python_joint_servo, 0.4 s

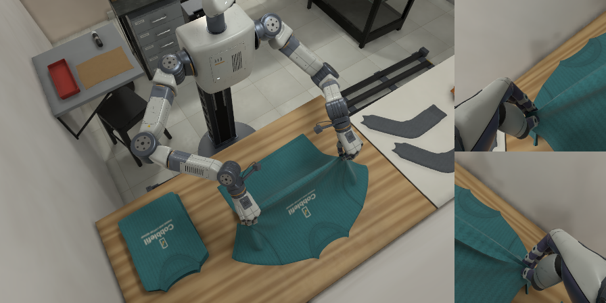R joints 78 44 -82 89 -128 60 -130, 684 -213 161, 7 1 -100, 100 6 7, 2, tips 15 30 124, 21 46 124, 5 47 125, -12 47 122, -28 49 110. L joints 46 31 -33 97 27 -84 34, 656 229 162, 8 1 -100, -99 -6 -8, 0, tips 16 -31 123, 21 -46 124, 5 -44 124, -12 -46 122, -28 -49 110. Torso joints 701. Base. Camera 1011 -385 1322, -47 17 -87, 47 88 -9
right.servo_j([1.368, 0.764, -1.430, 1.553, -2.242, 1.048, -2.277])
right.gripper.move(0.002)
right.move_thumb(0.015, 0.030, 0.124)
right.move_index(0.021, 0.046, 0.124)
right.move_middle(0.005, 0.047, 0.125)
right.move_ring(-0.012, 0.047, 0.122)
right.move_little(-0.028, 0.049, 0.110)
left.servo_j([0.801, 0.549, -0.572, 1.686, 0.468, -1.475, 0.599])
left.gripper.move(0.000)
left.move_thumb(0.016, -0.031, 0.123)
left.move_index(0.021, -0.046, 0.124)
left.move_middle(0.005, -0.044, 0.124)
left.move_ring(-0.012, -0.046, 0.122)
left.move_little(-0.028, -0.049, 0.110)
torso.move(0.701)
base.move(0.000, 0.000, 0.000)

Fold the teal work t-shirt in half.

right.servo_j([1.435, 0.710, -1.398, 1.448, -2.215, 1.034, -2.341])
right.gripper.move(0.000)
right.move_thumb(0.020, 0.069, 0.105)
right.move_index(0.018, 0.026, 0.113)
right.move_middle(0.005, 0.035, 0.119)
left.servo_j([0.921, 0.510, -0.566, 1.590, 0.460, -1.458, 0.549])
left.move_thumb(0.021, -0.069, 0.104)
left.move_index(0.018, -0.026, 0.113)
left.move_middle(0.005, -0.035, 0.119)
left.move_little(-0.028, -0.050, 0.109)
